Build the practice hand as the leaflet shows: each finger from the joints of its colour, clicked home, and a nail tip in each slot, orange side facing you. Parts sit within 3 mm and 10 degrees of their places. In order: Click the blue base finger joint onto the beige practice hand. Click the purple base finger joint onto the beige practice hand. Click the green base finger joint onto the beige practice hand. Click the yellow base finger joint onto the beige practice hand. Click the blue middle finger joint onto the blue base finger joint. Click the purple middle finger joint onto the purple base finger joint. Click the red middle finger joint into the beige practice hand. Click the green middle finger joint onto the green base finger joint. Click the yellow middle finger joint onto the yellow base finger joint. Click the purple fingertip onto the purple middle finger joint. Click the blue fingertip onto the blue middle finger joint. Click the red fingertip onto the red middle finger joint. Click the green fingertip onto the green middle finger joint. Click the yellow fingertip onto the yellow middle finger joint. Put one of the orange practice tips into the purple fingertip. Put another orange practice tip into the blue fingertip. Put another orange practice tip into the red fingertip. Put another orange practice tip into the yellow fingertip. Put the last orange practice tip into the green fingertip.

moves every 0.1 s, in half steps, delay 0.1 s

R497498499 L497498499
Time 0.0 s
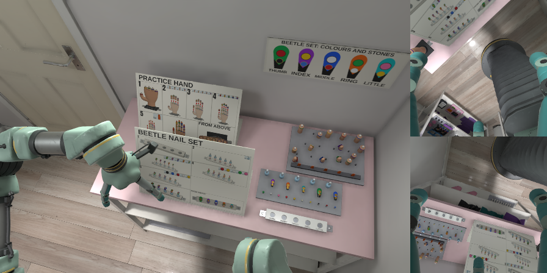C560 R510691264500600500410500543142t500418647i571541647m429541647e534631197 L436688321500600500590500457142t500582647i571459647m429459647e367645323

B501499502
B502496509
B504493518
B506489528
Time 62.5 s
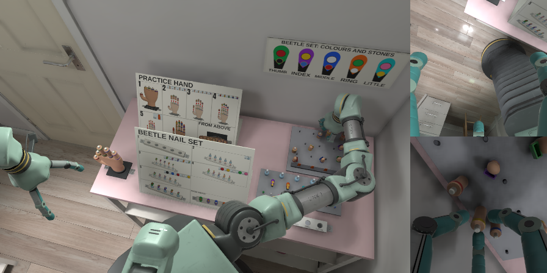C560 R602776405504599515404508474030t500477647i520511647m480511647e586713326 L380688322500600500578500563142t500582647i571459647m429459647e348645261

Rt500505500i496498500m504498500
hold
Rt500506500i496498500m505498500
Rt500506500i495498500m505497500
Rt500505500i496498500m504497500
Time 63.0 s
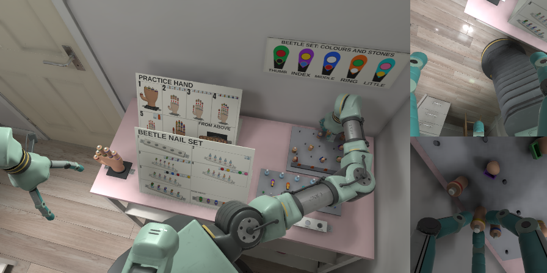C560 R602776405504599515404508474021t500482647i517509647m484509647e586713326 L380688322500600500578500563142t500582647i571459647m429459647e348645261

Ri495497500m505497500
Rt500506497i493495496m507496496
Rt500516491i481489487m519489487
Rt500525485i471483477m529483477
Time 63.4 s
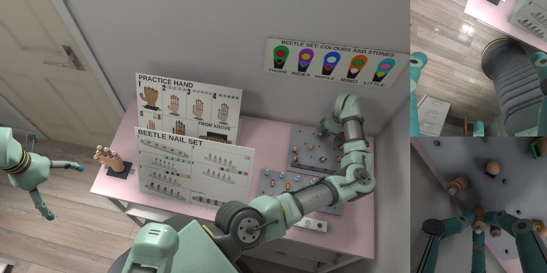C560 R602776405504599515404508474016t500485647i514508648m486508648e586713326 L380688322500600500578500563142t500582647i571459647m429459647e348645261

Rt500525483i469482475m530483475
R500494498t500525484i470483476m530483476
R499476496
R497456496t500524485
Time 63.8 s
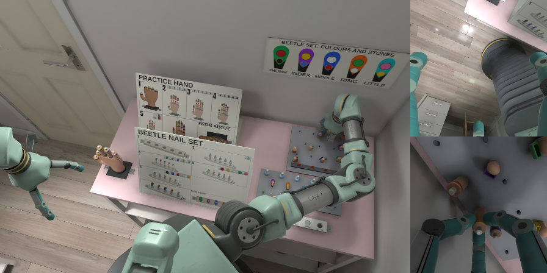C560 R602776405504599515404508474012t500487646i513508646m488507646e586713326 L380688322500600500578500563142t500582647i571459647m429459647e348645261

R487434494e508478497
R472424492500498500500e509474491
R445420484500490500500e510478488
R417422477500482500500e512478484
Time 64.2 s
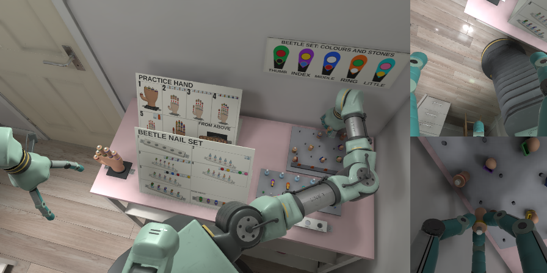C560 R600767404504599515404508473012t500487646i513508646m488507646e587710325 L380688322500600500578500563142t500582647i571459647m429459647e348645261

R386426471500468500500e511480480
R365430467500458500500e508480489
R352436462500452500500e505482495
R346440461500450500500e501480508
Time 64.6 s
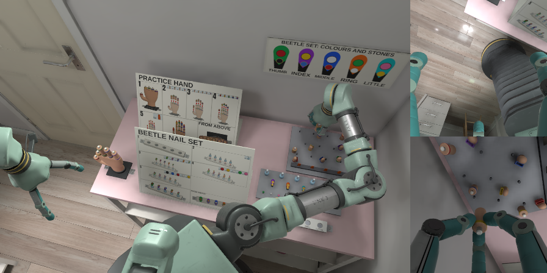C560 R583755401502599516409509459012t500487646i513508646m488507646e590706321 L380688322500600500578500563142t500582647i571459647m429459647e348645261

R344442462500448500500e496480523
R344442462500448500500e490476538
R344442464500448500500e484476551
R345440466500448500500e474472569
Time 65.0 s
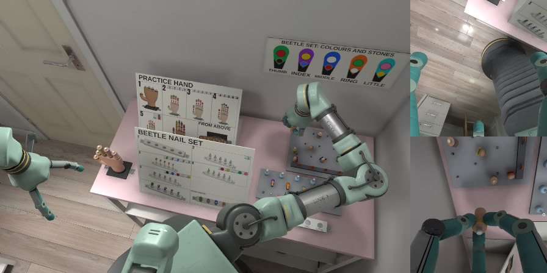C560 R557745395498599517425510434012t500487646i513508646m488507646e589703324 L380688322500600500578500563142t500582647i571459647m429459647e348645261

R345436470500448500500
R346432472500448500500
R346430476498448498500
R349428479498448498500
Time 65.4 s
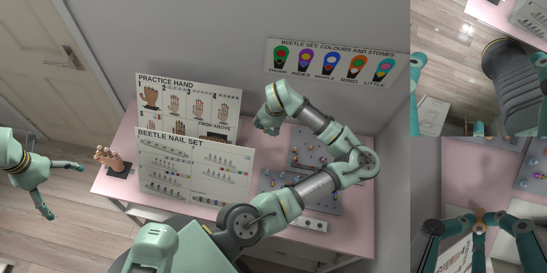C560 R531735390494599516448511415012t500487646i513508646m488507646e585697336 L380688322500600500578500563142t500582647i571459647m429459647e348645261

R349424481500448498500
R350422483500448500500
R352420485500450500500
R352422487500450500500e385422593
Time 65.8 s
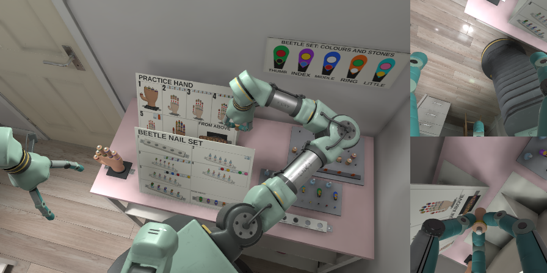C560 R505723387491599513476511403012t500487646i513508646m488507646e572687355 L380688322500600500578500563142t500582647i571459647m429459647e348645261

R350424487500450498500e378420584
R348428487500448498500e366424576
R346436486500450498500e357434567
R342446486500448500500e353440556
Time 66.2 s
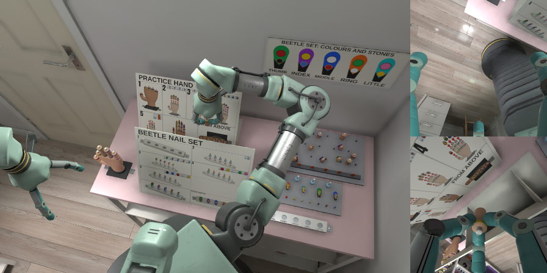C560 R480710386489599510506510401012t500487646i513508646m488507646e552674370 L380688322500600500578500563142t500582647i571459647m429459647e348645261

R340456485500450500500
R338466485500450500500
R336476485500450498500
R334486486500448498500
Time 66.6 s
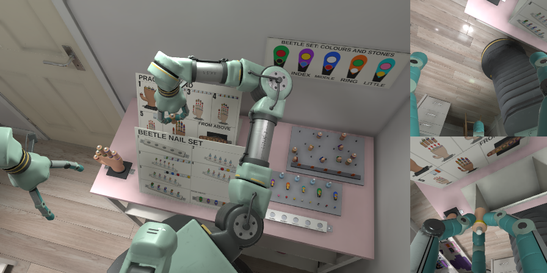C560 R452702384488599506535510407012t500487646i513508646m488507646e527664378 L380688322500600500578500563142t500582647i571459647m429459647e348645261

R332494486500448498500
R334500486500450498500t500523485i469483475m530483476
R334506486500450498500
R336512485500450498500
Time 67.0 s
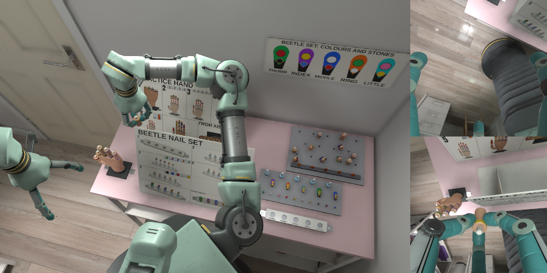C560 R424701382489599501562508422012t500487646i513508646m488507646e499659379 L380688322500600500578500563142t500582647i571459647m429459647e348645261

R338520485500450500500
R344530488500450500500
R365542489500450500500
R387552491500450498500
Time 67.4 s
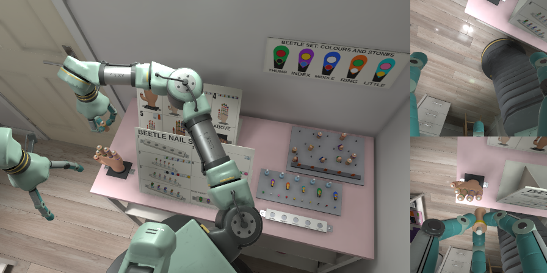C560 R395704380491600497582506443012t500487646i513508646m488507646e470658372 L379688321500600500578500563142t500582647i571459647m429459647e348645261

R418568495500454498500
R443580497500460500500
R467596499500472500500
R486602500
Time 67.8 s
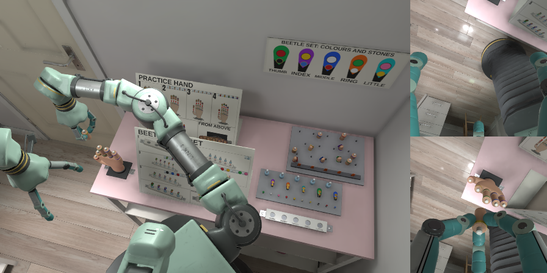C560 R378715379494600494595504468012t500487646i513508646m488507646e450665363 L379688321500600500578500563142t500582647i571459647m429459647e348645261

R498594498502494502500
R502574500
R504544497
R504520497500500500500
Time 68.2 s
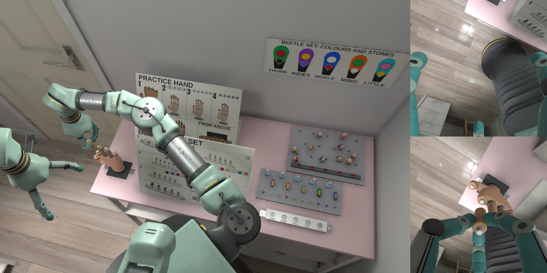C560 R376732379494600494597504475012t500487646i513508646m488507646e448675364 L379688321500600500578500563142t500582647i571459647m429459647e348645261

hold
hold
hold
hold
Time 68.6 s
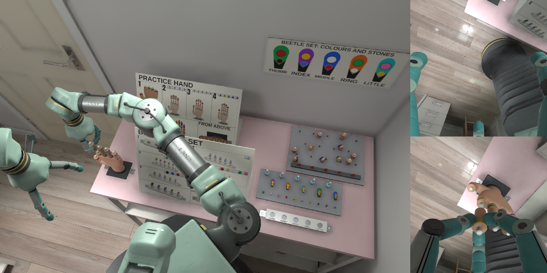C560 R376734379494600494597504475012t500487646i513508646m488507646e448676365 L379688321500600500578500563142t500582647i571459647m429459647e348645261

hold
R506498499
R508498499
hold
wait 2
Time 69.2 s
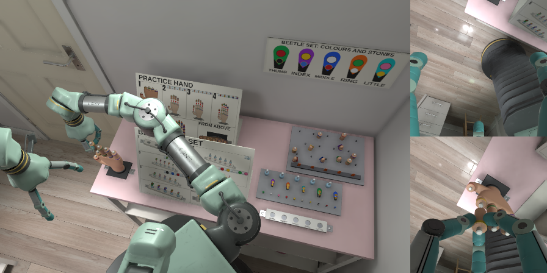C560 R376735379494600494597504475012t500487646i513508646m488507646e449676365 L379688321500600500578500563142t500582647i571459647m429459647e348645261

R502510498500500498500
R500522500497500494500t500522486m531484476
R500528500
R502522498
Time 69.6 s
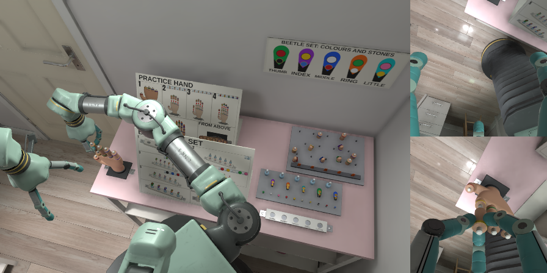C560 R376737379496600493597502475012t500487646i513508646m488508646e448677364 L379688321500600500578500563142t500582647i571459647m429459647e348645261

R504516497
R504512497
hold
hold
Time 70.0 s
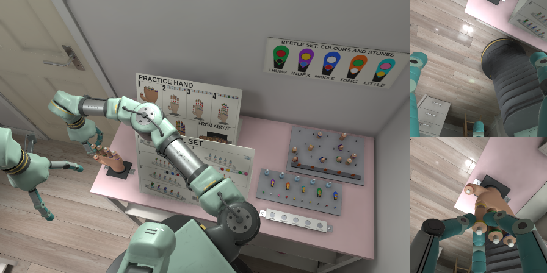C560 R376740379497600492597501475012t500487646i513508646m488508646e446680363 L379688321500600500578500563142t500582647i571459647m429459647e348645261

hold
hold
R504508497
R504514497
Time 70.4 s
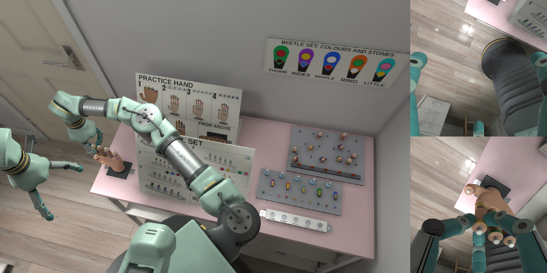C560 R376740379497600492597501475012t500487646i513508646m488508646e446680363 L379688321500600500578500563142t500582647i571459647m429459647e348645261

R506520497
R504522497
R504520499
hold
